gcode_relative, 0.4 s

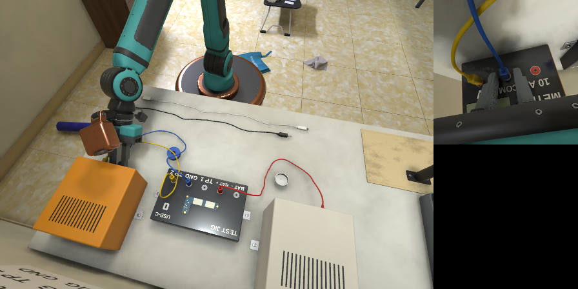R 826 -108 55, 72 1 -69, -2 100 0, 26. Camera 998 235 607, -48 -13 -87, -25 97 -1

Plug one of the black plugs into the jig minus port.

G91 G1 X-8.4 Y-0.4 Z13.5 A0.0 B0.0 C0.0 S25.8
